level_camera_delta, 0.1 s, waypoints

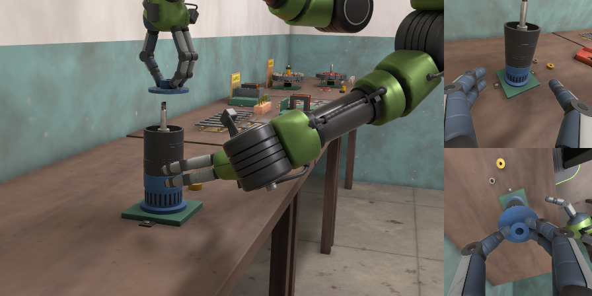R -97 99 986, 4 100 -3, 85 -5 -52, 21, tips 0 -19 145, 12 18 146, -12 21 146. L -35 249 899, -63 34 70, 75 0 67, 104, tips 0 61 145, 12 -60 147, -12 -60 147. Base. Camera 357, 1 23 97, 100 -2 0

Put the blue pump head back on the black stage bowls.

R490510492499499501486t500514495i500489496m500487495 L505499495500500500501t500500500i500500500m500500500 B500500500
